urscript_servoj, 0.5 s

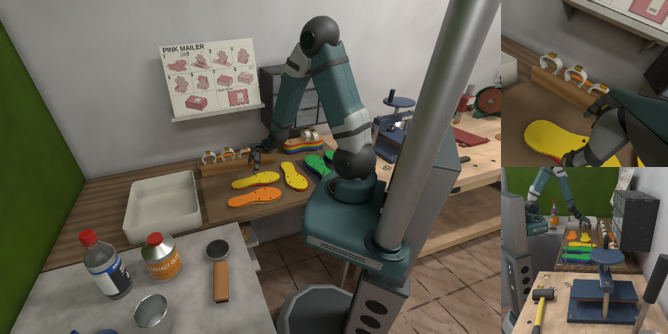R joints 20 20 141 -22 30, 482 -124 1005, 22 23 -95, 72 -69 0, 47, tips 15 5 125, 15 89 126, 6 44 74. Torso joints 731. Base. Camera -6 635 1581, 46 -70 -54, -86 -51 -6
servoj([0.3538, 0.3552, 2.4570, -0.3857, 0.5175])
rq_move(131)
set_thumb([0.015, 0.005, 0.125])
set_index([0.015, 0.089, 0.126])
set_middle([0.006, 0.044, 0.074])
set_torso([0.731])
set_base([0.000, 0.000, 0.0000])

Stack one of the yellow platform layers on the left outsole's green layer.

servoj([0.3508, 0.6053, 2.3997, -0.5843, 0.5312])
set_index([0.015, 0.090, 0.126])
set_middle([0.006, 0.044, 0.075])
set_base([0.000, 0.000, 0.0004])
